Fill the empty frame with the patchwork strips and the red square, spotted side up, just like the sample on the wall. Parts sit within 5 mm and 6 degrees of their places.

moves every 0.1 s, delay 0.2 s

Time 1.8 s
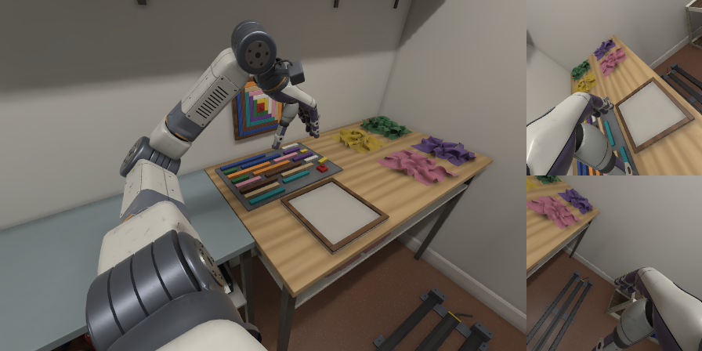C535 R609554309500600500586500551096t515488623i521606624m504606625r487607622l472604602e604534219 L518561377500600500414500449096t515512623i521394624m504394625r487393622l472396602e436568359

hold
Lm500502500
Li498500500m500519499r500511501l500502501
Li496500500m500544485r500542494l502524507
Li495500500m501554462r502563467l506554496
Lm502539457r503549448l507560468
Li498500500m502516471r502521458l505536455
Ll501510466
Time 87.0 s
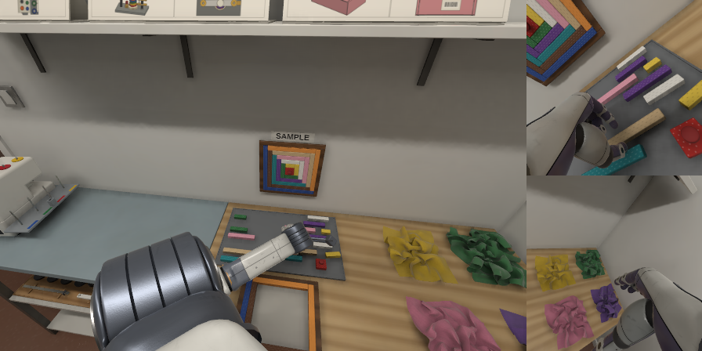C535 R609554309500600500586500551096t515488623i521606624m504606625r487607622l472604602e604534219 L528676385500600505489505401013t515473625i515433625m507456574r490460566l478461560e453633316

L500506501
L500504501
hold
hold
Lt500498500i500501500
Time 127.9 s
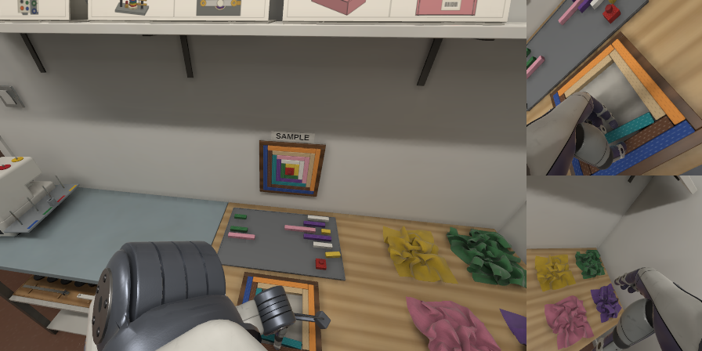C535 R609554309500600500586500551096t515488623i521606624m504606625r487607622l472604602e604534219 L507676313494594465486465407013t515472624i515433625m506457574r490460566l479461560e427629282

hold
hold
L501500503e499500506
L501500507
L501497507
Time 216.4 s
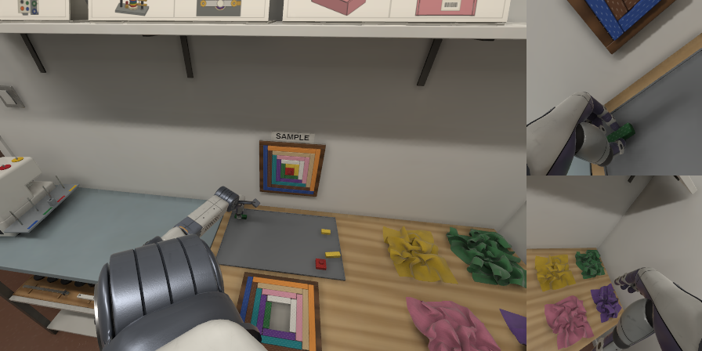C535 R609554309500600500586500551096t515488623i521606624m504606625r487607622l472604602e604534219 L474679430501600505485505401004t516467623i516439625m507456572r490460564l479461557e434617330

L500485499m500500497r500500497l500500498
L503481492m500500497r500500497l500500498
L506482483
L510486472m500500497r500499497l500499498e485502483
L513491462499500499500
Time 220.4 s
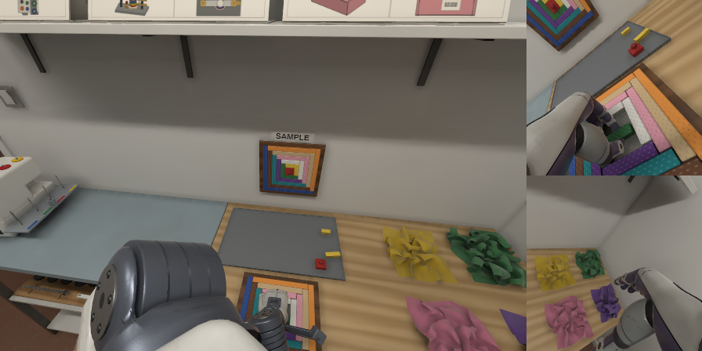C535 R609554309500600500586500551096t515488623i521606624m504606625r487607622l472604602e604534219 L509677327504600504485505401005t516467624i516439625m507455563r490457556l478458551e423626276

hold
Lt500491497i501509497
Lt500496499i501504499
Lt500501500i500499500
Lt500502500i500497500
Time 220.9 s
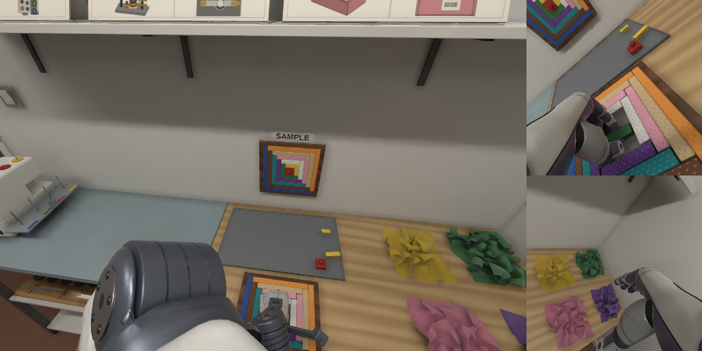C535 R609554309500600500586500551096t515488623i521606624m504606625r487607622l472604602e604534219 L509678327502600504485505401005t515467624i516439625m507455563r490457556l478458551e424627277

Lt501503500i500497500
Lt500502500
Lt500502500m500501503r500501502l500501501
L500500501495500501500t500502500i500499500m500501506r500504503l500502504
L500499502488500503500i499498500m500500506r500501505l500501503
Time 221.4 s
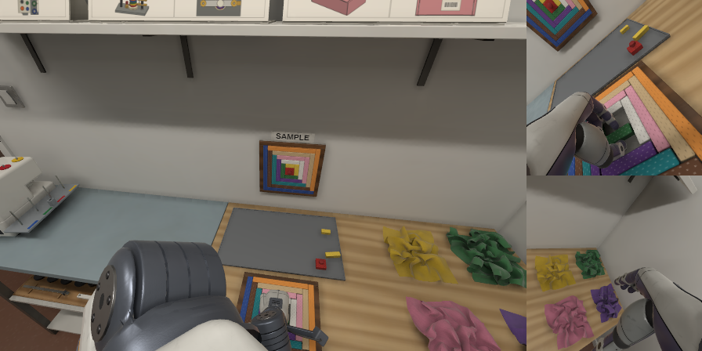C535 R609554309500600500586500551096t515488623i521606624m504606625r487607622l472604602e604534219 L509678327502600504485504401010t516471624i516436625m507455563r490457556l478458551e424627276

L501498504483501504500m500500503r500501503l501501506
L501497504481501503500m499500502r500500502e510508524
L501498503481500503500m499500502r500499504l501501504e511507523
L500498502482500504500t500501500r500499504
L500498496487500503500m500500502r500500502
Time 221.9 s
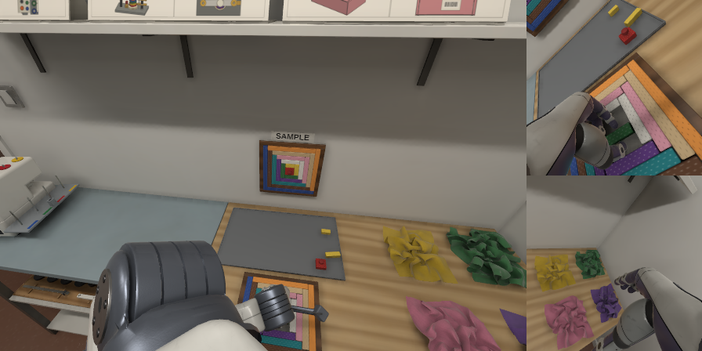C535 R609554309500600500586500551096t515488623i521606624m504606625r487607622l472604602e604534219 L509677327497598480485480403012t515472624i515433625m506456570r490459561l479461558e427630283

L498499489m500500502r500501501
L498499485m500500502r500501501
L498500486m500500502
L499500491m500500502r500500501
hold
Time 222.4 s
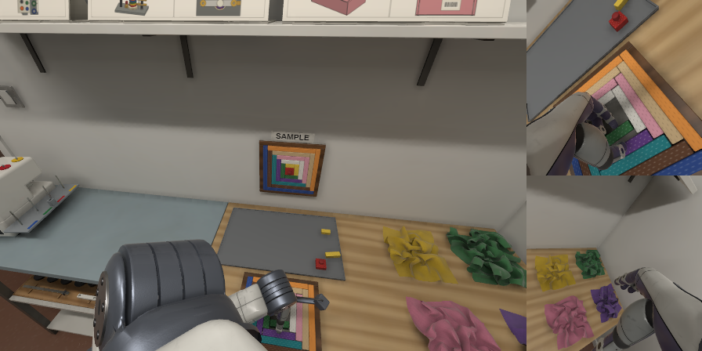C535 R609554309500600500586500551096t515488623i521606624m504606625r487607622l472604602e604534219 L509676322494594466486465407013t515473624i515433625m506457572r490460565l479461560e430631287

L500500500
hold
hold
L500500502
L501500506
L501498507
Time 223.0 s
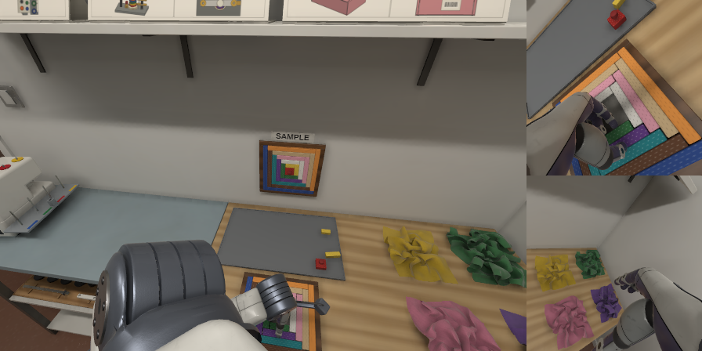C535 R609554309500600500586500551096t515488623i521606624m504606625r487607622l472604602e604534219 L508676321494594466486465407013t515473624i515433625m506457574r490460566l479461560e430631285

L501494505
L500489502
L500483500
L504485503501500500500
L509490509502499500500
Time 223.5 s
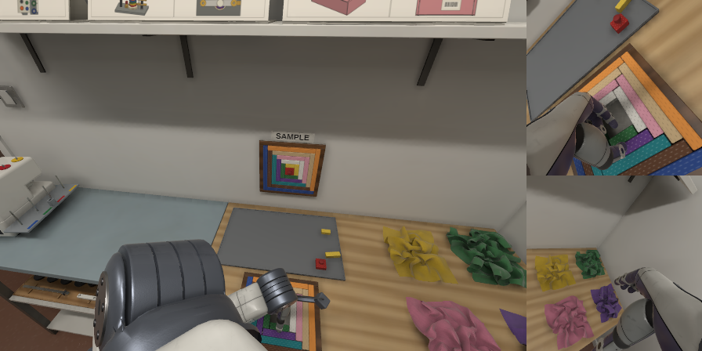C535 R609554309500600500586500551096t515488623i521606624m504606625r487607622l472604602e604534219 L509674323494594466486465407013t515473624i515433625m506457574r490460566l479461560e430631287

L516495518504498500500
L523497525506497500500
L529498531507497500500e530511523
L532499535507497499500e534509525
L534499538507497499500e536508525
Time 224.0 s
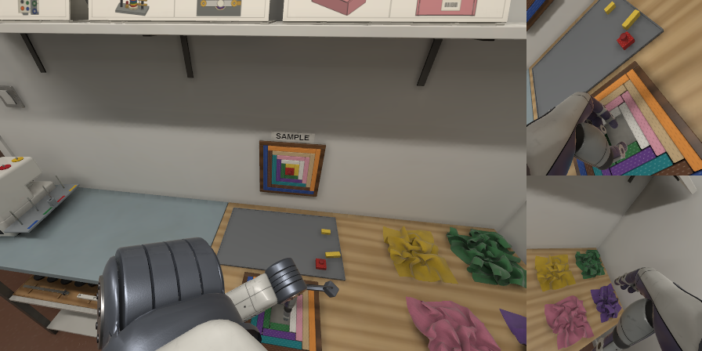C535 R609554309500600500586500551096t515488623i521606624m504606625r487607622l472604602e604534219 L515669330495596471488471405013t515473624i515433625m506457574r490460566l479461560e438635292

L535499538507496499500e537506523
L535500538507496500500e538503523
L535500537507497500500e537500522
L535500537507497499500
L535500538507497499500
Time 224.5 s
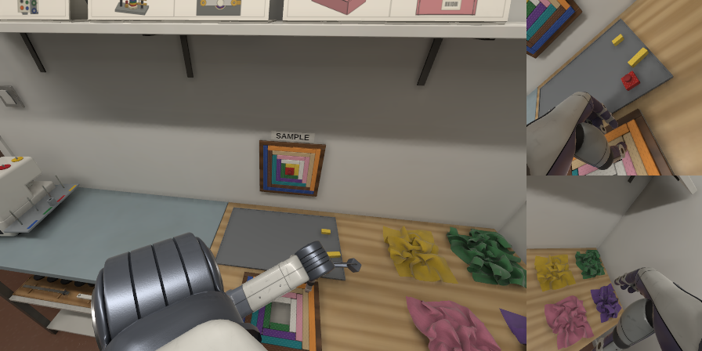C535 R609554309500600500586500551096t515488623i521606624m504606625r487607622l472604602e604534219 L533669349498598482494482402013t515473624i515433625m506457574r490460566l479461560e457638304

L535501538507497499500
L535502538507497499500
L533504535507496499500
L529506531508496499500
L523509524507497499500
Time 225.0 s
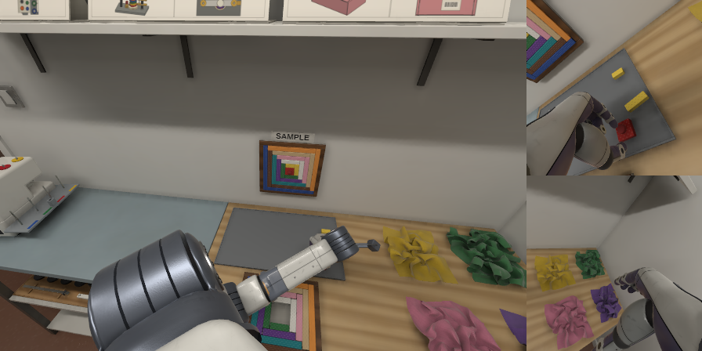C535 R609554309500600500586500551096t515488623i521606624m504606625r487607622l472604602e604534219 L551669369499600494499494400013t515473624i515433625m506457574r490460566l479461560e476636314

L516513516506498499500
L508511509
L503506503
hold
hold
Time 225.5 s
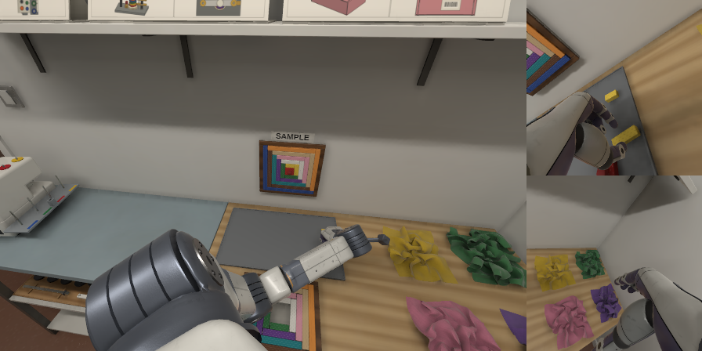C535 R609554309500600500586500551096t515488623i521606624m504606625r487607622l472604602e604534219 L562674380500600503504503400013t515473624i515433625m506457574r490460566l479461560e487633317

hold
L499502500
L499504500
L499506500501499500500
L500506500
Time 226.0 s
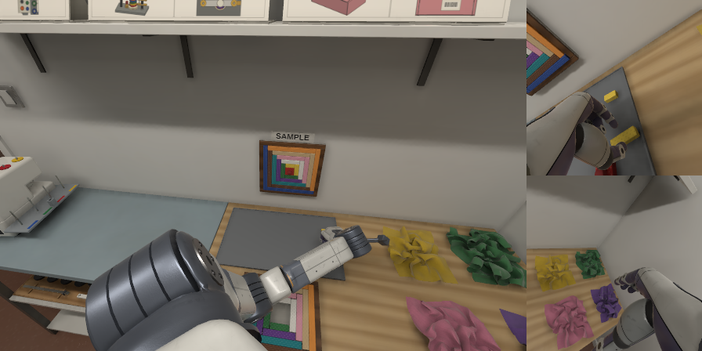C535 R609554309500600500586500551096t515488623i521606624m504606625r487607622l472604602e604534219 L562675381500600504504504400013t515473624i515433625m506457574r490460566l479461560e487634317

L500506500e500499502
L500506500500500501500e499499503
L500506500
L500505500
hold
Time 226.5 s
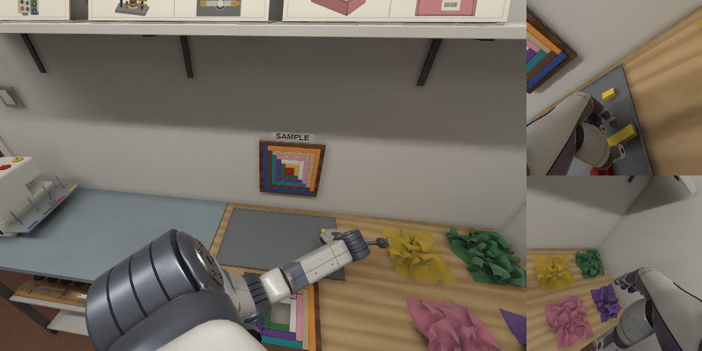C535 R609554309500600500586500551096t515488623i521606624m504606625r487607622l472604602e604534219 L562678381500600505505505400013t515473624i515433625m506457574r490460566l479461560e487634317

hold
hold
Lt500497500i500504500
hold
Li500504500
Lt499497500i500504500
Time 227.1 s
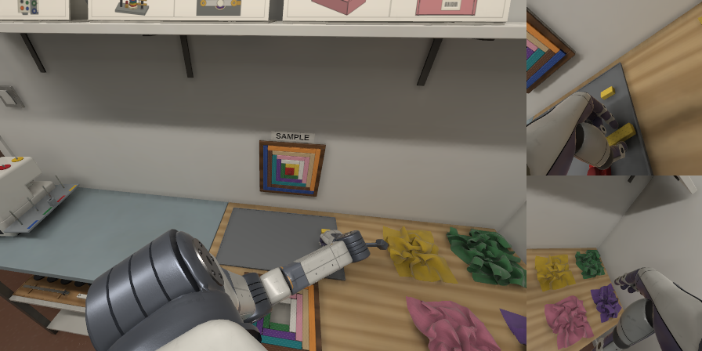C535 R609554309500600500586500551096t515488623i521606624m504606625r487607622l472604602e604534219 L562679381499600505505505400011t515472624i515435625m506457574r490460566l479461560e487634317

hold
Lt500498501
Lt500499500i500503499
Lt501495499i501507498m500500498r500500499l500500499
Lt501490496i502512496m500500497r500500497l501500497
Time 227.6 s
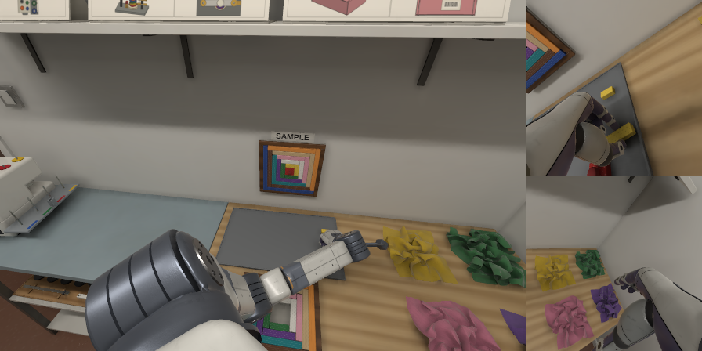C535 R609554309500600500586500551096t515488623i521606624m504606625r487607622l472604602e604534219 L562679381499600505505505400007t515469624i515438626m506457574r490460566l479461560e487634317

Lt501489496m500500497
L500495500t501488496i502512496m500500497r500500497l501500497
L500487500t501488497m500500497r500500497l500500497
L498482498500503500500m500500497
L495481495501508500500m500500497r500500497l500500498
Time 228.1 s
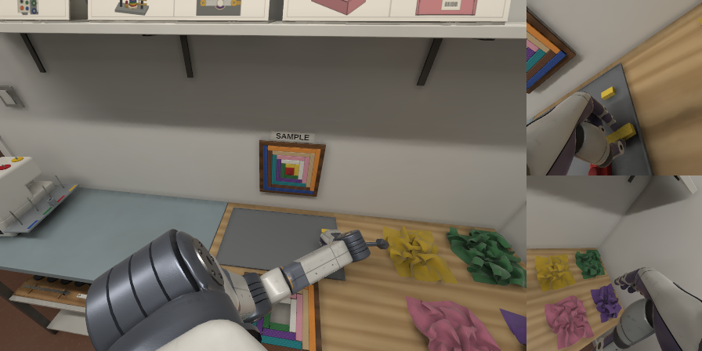C535 R609554309500600500586500551096t515488623i521606624m504606625r487607622l472604602e604534219 L562678381499600505505505400005t515468624i516440625m506456570r490460562l479461556e487634317

L490484490501513500500i502511497m500500497l500499498
L487489486500517500500m500500497r500499497
L482494483500519501500
L479496480501520501500m500499497l500499499
L478498478501520501500t501490497i501511496r499499499l500499499
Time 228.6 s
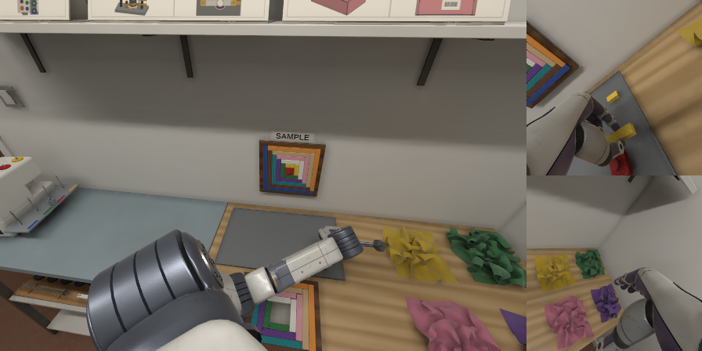C535 R609554309500600500586500551096t515488623i521606624m504606625r487607622l472604602e604534219 L557670376500600506485506401005t515468624i516440625m507456565r490459558l479460553e478634318

L478499478500520501500i501510497l500499499e454493504
L478500478500520500500t501491498i501509497r499499499l500499499e455489506
L478500478500520500500r500499499
L478500478500520501500
L478499479500520501500t501491497i501508497
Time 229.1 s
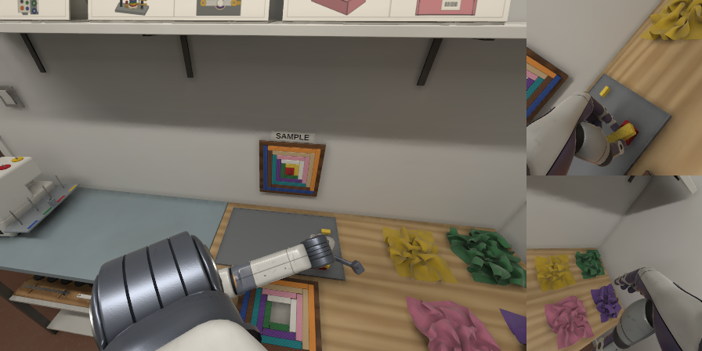C535 R609554309500600500586500551096t515488623i521606624m504606625r487607622l472604602e604534219 L546669365501600508451507413006t515468624i516440625m507455563r490458556l478459551e455632319

L478500479500520501500t501492498r500499500
L478500479500520500500i501507498
L478500478500520500500t502490497i502510497
L477500478500520501500t502488497i502511497
L478501479501519501500
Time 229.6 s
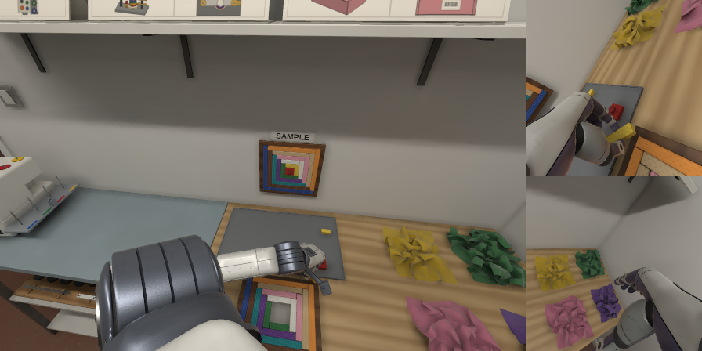C535 R609554309500600500586500551096t515488623i521606624m504606625r487607622l472604602e604534219 L534669354502600508423507437006t515468624i516440625m507455563r490457556l478458551e434622323

L478501479501520501500
L478501478500520501500t501490497
L478500479500520500500t501492497i501509497e482458519
L478501478500520500500t501493498i501508498e485457520
L478502478500520501500t501494498i501507498
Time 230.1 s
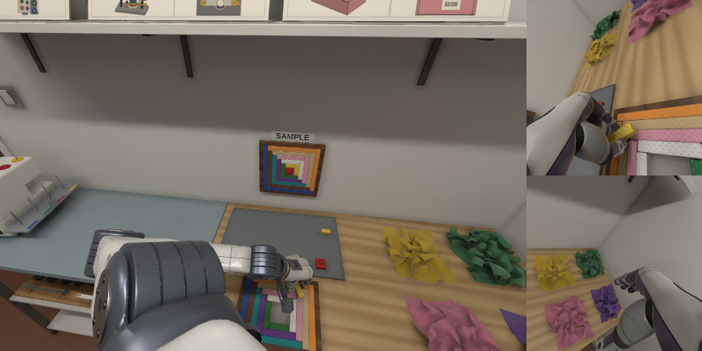C535 R609554309500600500586500551096t515488623i521606624m504606625r487607622l472604602e604534219 L523669343503600508406506468005t516468624i516440626m507455563r490457556l478458551e419605329

L479503480500520501500t501492498i501508498m500500501
L482504482500520501500
L486506486500518501500
L490508490500514501500t500493498
L493507495500509500500i501507498r500500501
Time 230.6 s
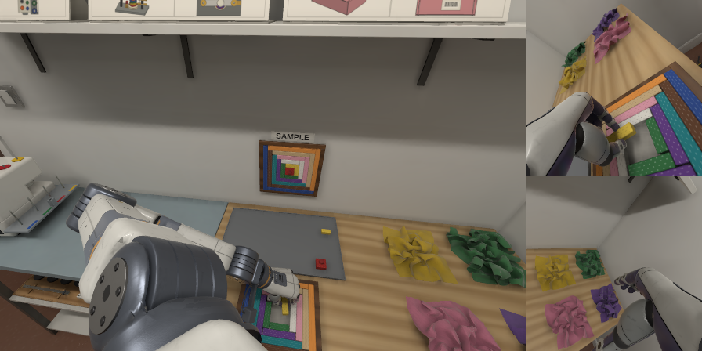C535 R609554309500600500586500551096t515488623i521606624m504606625r487607622l472604602e604534219 L512670332505600508400505503006t516468624i516440626m507455563r490457556l478458551e415584340

Lt500494499i501506498l501500501
L499501499500501500500m500500501r500501501
Lt501495499r500501501
Lm500500502l500501501
Li500505498r500500501
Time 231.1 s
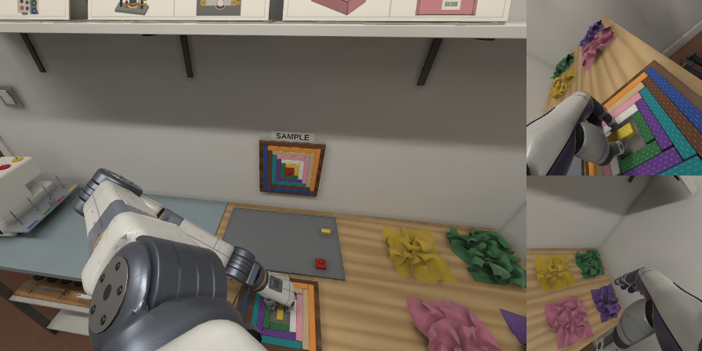C535 R609554309500600500586500551096t515488623i521606624m504606625r487607622l472604602e604534219 L510672330506600507401505514006t515468624i516440626m507455564r490457557l479458552e417579344

L501501500
L501503500t500494498
L501505500t500491497i501508498
L500505499500501501500t501488497i502512497m500500499r500500499l500499499
L500504499t501488496i502513496m500500498r500499498
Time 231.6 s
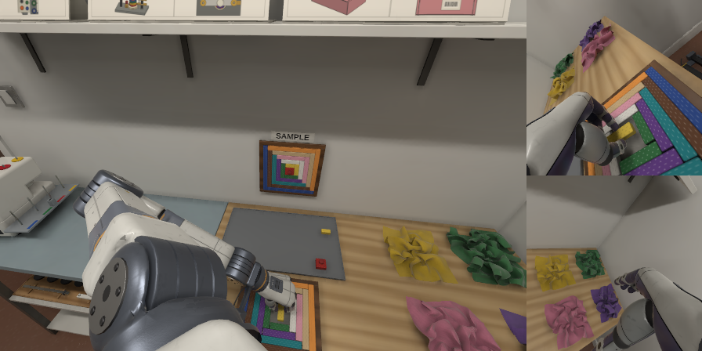C535 R609554309500600500586500551096t515488623i521606624m504606625r487607622l472604602e604534219 L510673330506600507401505514006t516468624i516439625m507455566r490458558l478459553e417579344

L499503499m500500498l500499499
L500504500498500500500t501490497i502511497
L500505501496500500500t501491498i502509497m500500499
L500506501495500500500i501509497
L500506501496500501500t501492498i501508497l501500499
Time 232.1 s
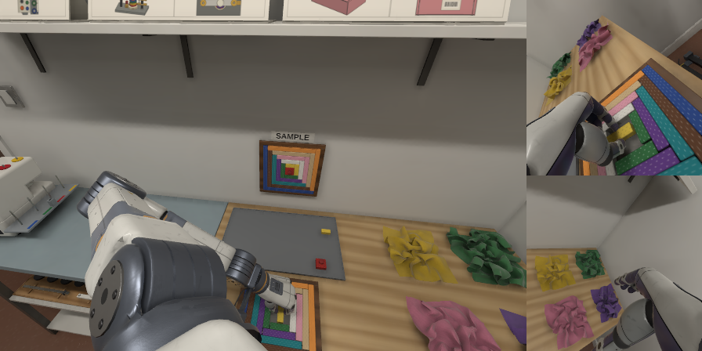C535 R609554309500600500586500551096t515488623i521606624m504606625r487607622l472604602e604534219 L510675330505600506401504515005t516468624i516440626m507455564r490457557l478458552e418581345

L501505501496500501500t501493498i501507498
L500503501
Lt500492498
Li501508498l500500501
L500500500
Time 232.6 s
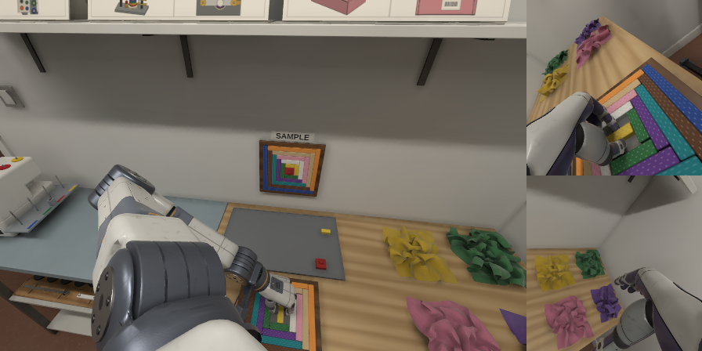C535 R609554309500600500586500551096t515488623i521606624m504606625r487607622l472604602e604534219 L510678330504600500401504515006t516468624i516440625m507455563r490457556l479458551e422579348

Lt500495499i500505499
Lt500499500i500501500l500500499
Lt500501500i500498500
Lt500503500i500496500
Lt500504500i500496500
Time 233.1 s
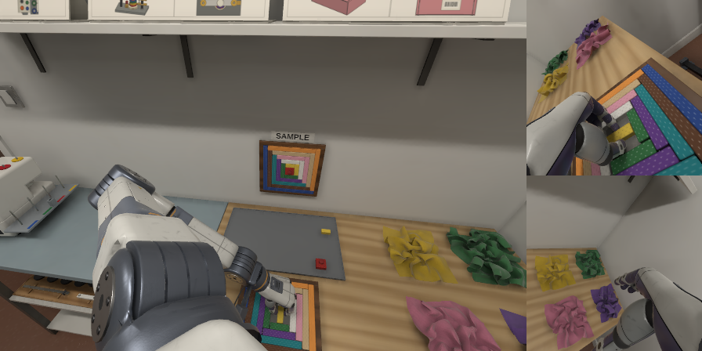C535 R609554309500600500586500551096t515488623i521606624m504606625r487607622l472604602e604534219 L510678330504600500401504515007t515469624i515439626m507455563r490457556l478458551e422579349

hold
Li500497500m500499503r500502504l500501501
Lm500501504r500501504l501502505
Lm500501503
Lm500500502r500500502
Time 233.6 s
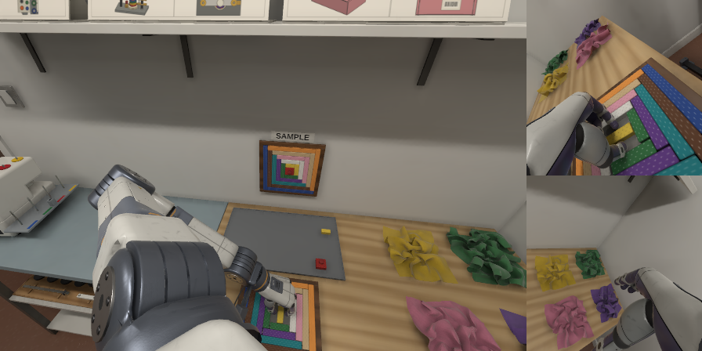C535 R609554309500600500586500551096t515488623i521606624m504606625r487607622l472604602e604534219 L510678330504600500401504515013t515472624i516434626m507455565r490458559l478459551e422579348

L500500500500500498500i499499500m500500502l500500502
L499499500499500492500r500501501
L498498500498500486500m500500502r500501501
L497498500498500483500
L497498500498500483500i500498500m500500502
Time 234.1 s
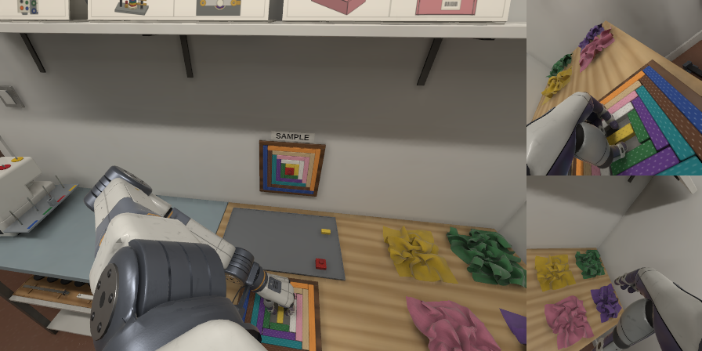C535 R609554309500600500586500551096t515488623i521606624m504606625r487607622l472604602e604534219 L510677330511599499402512515013t515473624i515434626m507456568r490459562l478460556e421579347

L497499501497500484500i500498499
L499500500498501486500i500500499
L506500499499501491500i500501500
L512500498
L514500499r500500501
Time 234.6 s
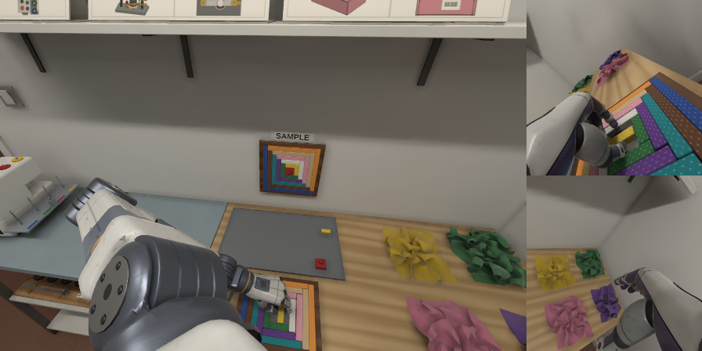C535 R609554309500600500586500551096t515488623i521606624m504606625r487607622l472604602e604534219 L511676330538592495409538514013t515472624i515433625m507456570r490459562l478460556e415582341

L511500499m499500501l500500501
Lm499500502r500500502
hold
Lm500500501
hold
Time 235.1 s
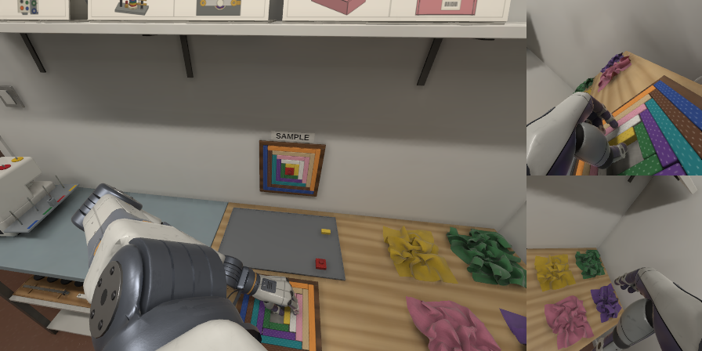C535 R609554309500600500586500551096t515488623i521606624m504606625r487607622l472604602e604534219 L515676330539592494409540514015t515474625i515433625m506456572r490459564l478460557e416586341

L500500500t500498500
L496500500
L493500501
L494497501
L497492500t500501500m500500501r500500501l501500501
L499485500t500501500m500500502
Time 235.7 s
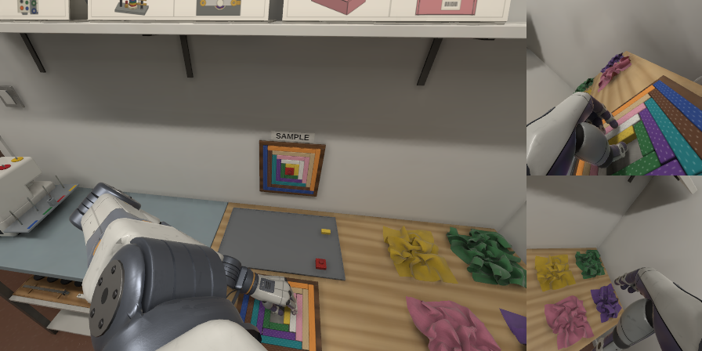C535 R609554309500600500586500551096t515488623i521606624m504606625r487607622l472604602e604534219 L514676330539592494409540514013t515473625i515433625m506456572r490459564l478460557e415585340

L501483501500498500500l500500501
L504487506499494501500r500501501l500501501
L508493512498489502500
L513497520497485503500
L518498527497482504500
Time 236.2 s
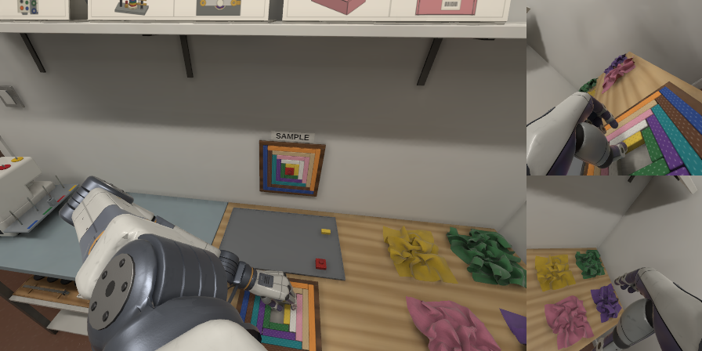C535 R609554309500600500586500551096t515488623i521606624m504606625r487607622l472604602e604534219 L514670331539592495409539511013t515473625i515433625m506457574r490459565l479461559e413581340

L521498532497481504500
L523498535498481504500
L523499536498481504500
L523499537497480504500
L523499537497480504500
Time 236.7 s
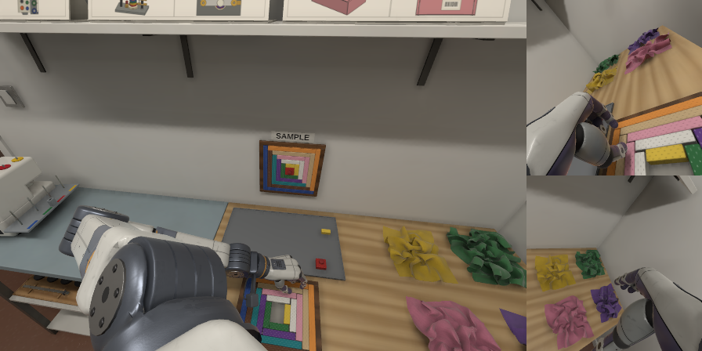C535 R609554309500600500586500551096t515488623i521606624m504606625r487607622l472604602e604534219 L523669345533594501408533481014t515473625i515433625m506457574r490460566l479461559e412594332

L524500537497480504500
L524500536498481504500
L524500537498481504500
L523500537498481504500
L523500537498480504500
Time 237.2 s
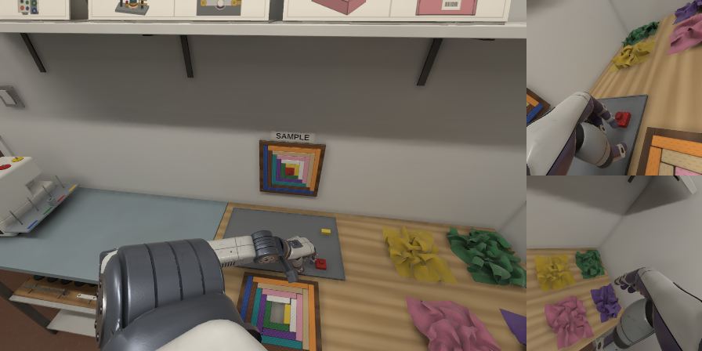C535 R609554309500600500586500551096t515488623i521606624m504606625r487607622l472604602e604534219 L535669364525597506418524448014t515473625i515433625m506457574r490460566l479461559e425615324

L523500537498480505500
L524500537498481505500
L524500537498481504500
L523501537498480504500
L523502537498480504500e555500511
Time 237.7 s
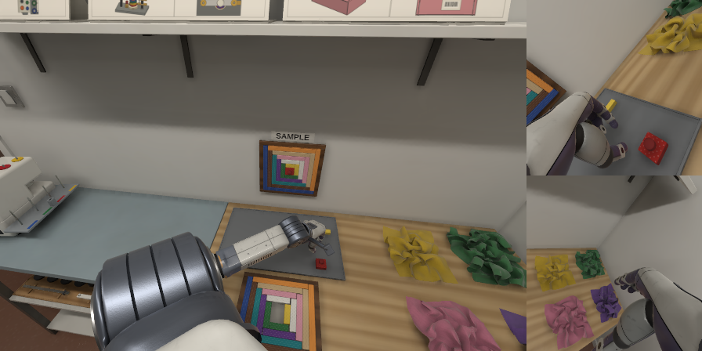C535 R609554309500600500586500551096t515488623i521606624m504606625r487607622l472604602e604534219 L547669383515599508439515422014t515473625i515433625m506457574r490460566l479461559e450629324

L523503536498481504500
L521504534498481504500
L518507528498482504500
L513511521498484504500
L507513513499488503500
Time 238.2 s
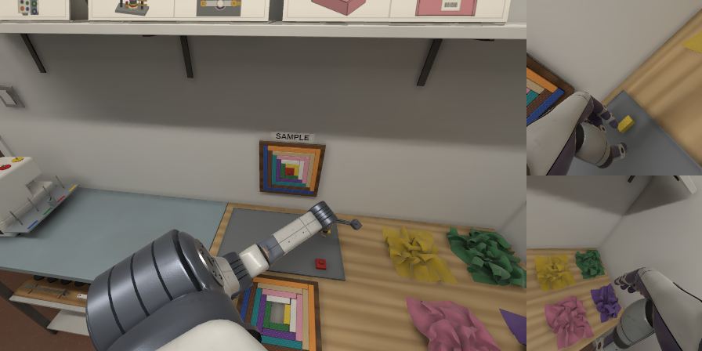C535 R609554309500600500586500551096t515488623i521606624m504606625r487607622l472604602e604534219 L558670401506600506469507405014t515473625i515433625m506457574r490460566l479461559e478629329

L503508506
hold
hold
L499501500
hold
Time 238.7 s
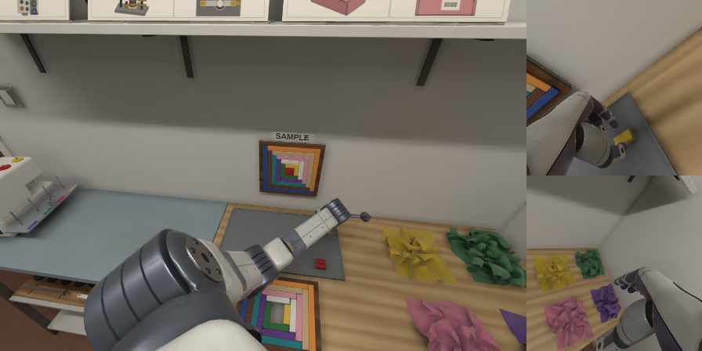C535 R609554309500600500586500551096t515488623i521606624m504606625r487607622l472604602e604534219 L562674408501600504485504401014t515473625i515433625m506457574r490460566l479461559e491625330

L499503501
L499505501
L499506501500499501500
L500506500
L500506500500500500500
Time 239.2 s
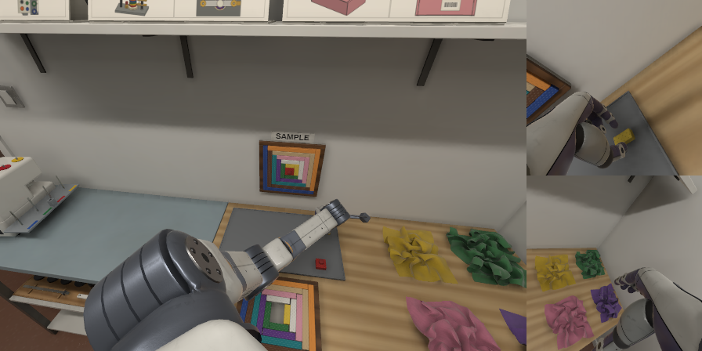C535 R609554309500600500586500551096t515488623i521606624m504606625r487607622l472604602e604534219 L562676408501600505485505401014t515473625i515433625m506457574r490460566l479461559e491625330

L500506500
L500506500
L500504500
L500502500
hold
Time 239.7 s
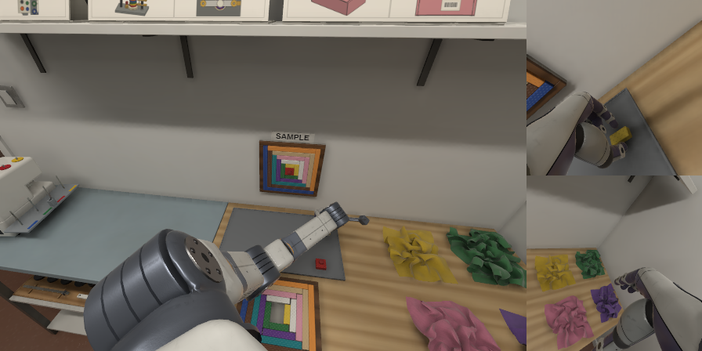C535 R609554309500600500586500551096t515488623i521606624m504606625r487607622l472604602e604534219 L562679408500600505485505401014t515473625i515433625m506457574r490460566l479461559e492625330

hold
Lt500494500i500505500
hold
Lt500495500i500505500
Lt500496499i500504499
Lt500492497i501508497m500500498r500499498l500499499
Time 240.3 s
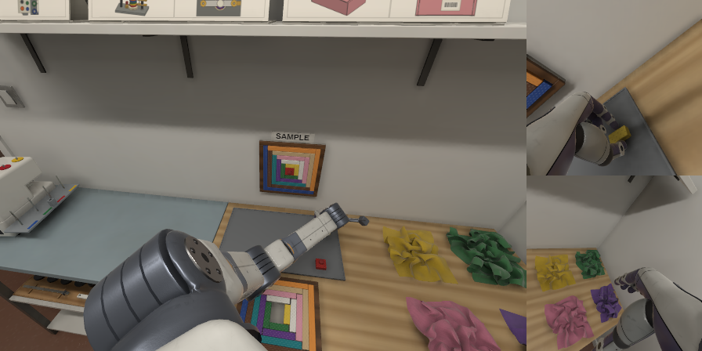C535 R609554309500600500586500551096t515488623i521606624m504606625r487607622l472604602e604534219 L562679408500600505485505401008t515469625i515437625m506456574r490460566l479461559e492625330

Lt501488496i502512496m500500497r500500497l501500497
L500498500t501488496m500500497l501499497
L500491500m500500497r500500497
L498484498m500500497r500500497l500500498
L494481492500500501500m500500497l500500498
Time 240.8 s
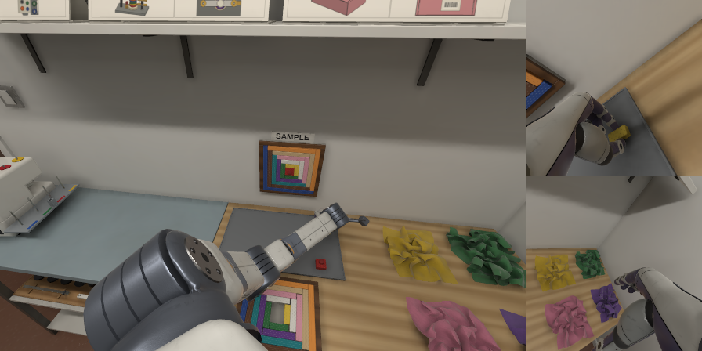C535 R609554309500600500586500551096t515488623i521606624m504606625r487607622l472604602e604534219 L562679408500600505485505401004t515467624i516439625m506456571r491460563l479461557e492625330

L489482484m500500497r499500497l500500498
L483487475500500501500
L477492466500500502500m500500497r500499497l500499498
L473496459
L471498456500500502500m500500497r500499498l500499498e462514479
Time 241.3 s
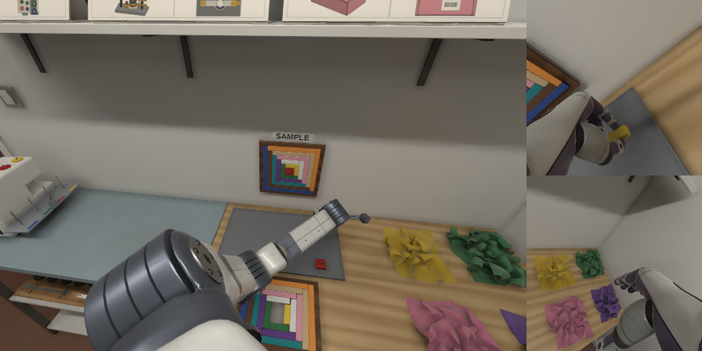C535 R609554309500600500586500551096t515488623i521606624m504606625r487607622l472604602e604534219 L558671402500600505485505401004t515467624i516439625m506456567r490460559l479460554e485629327

L469499454
L468500453499500502500
L469501454499500502500m500499499r500499499l500499499
L469501454500500503500
L469501454
